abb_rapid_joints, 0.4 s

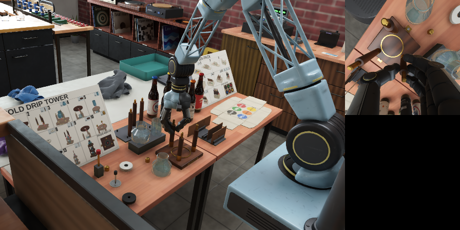R joints -2 34 -12 116 14 31 -64, 637 -79 123, 0 0 -100, 72 70 0, 15, tips 0 -17 175, 30 10 176, 0 21 179, -30 10 176. Torso joints 505. Base. Camera -95 791 772, 58 -67 -46, -72 -69 10
MoveAbsJ [-2.0,34.4,-12.3,116.0,13.9,31.0,-64.2], vmax, fine, tool0;
g_MoveTo 15.1;
Set_thumb [0.0,-17.3,175.0];
Set_index [30.3,10.3,175.6];
Set_middle [0.0,21.1,178.7];
Set_ring [-30.3,9.7,175.6];
Set_torso [504.9];
Set_base [0.0,0.0,0.0];

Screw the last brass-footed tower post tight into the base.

MoveAbsJ [-13.1,36.7,-25.8,115.6,27.8,33.8,-26.0], vmax, fine, tool0;
g_MoveTo 0.2;
Set_thumb [0.0,-12.6,173.2];
Set_index [30.3,14.3,176.6];
Set_middle [0.0,11.0,175.7];
Set_ring [-30.3,13.7,176.6];
Set_base [-0.1,0.0,0.0];
